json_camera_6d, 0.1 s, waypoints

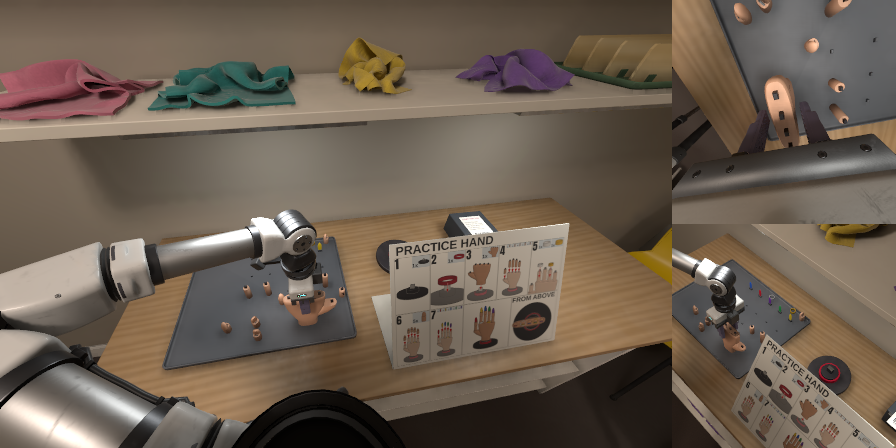R -75 181 583, 1 74 67, -16 -66 74, 44. Base. Camera 629, 0 -74 -67
{"arm": {"position": [-0.075, 0.181, 0.583], "rotation": [-0.987, 0.110, -0.114, -0.158, -0.659, 0.735], "gripper": 0.044}, "base": [0.000, 0.000, 0.000]}

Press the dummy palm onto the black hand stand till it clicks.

{"arm": {"position": [-0.075, 0.183, 0.586], "rotation": [-0.988, 0.106, -0.113, -0.155, -0.659, 0.736], "gripper": 0.004}, "base": [0.000, 0.000, 0.000]}
